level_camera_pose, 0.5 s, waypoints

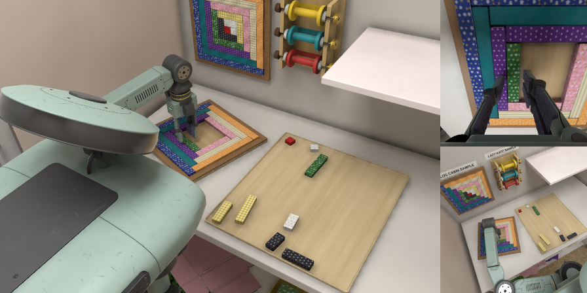R -165 885 1164, 0 100 0, 79 0 61, 35. Base. Camera 939, -4 63 78, 100 6 0
R459721541500600500579500561035 B500500500

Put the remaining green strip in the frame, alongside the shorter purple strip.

R501718527500600500599500511035
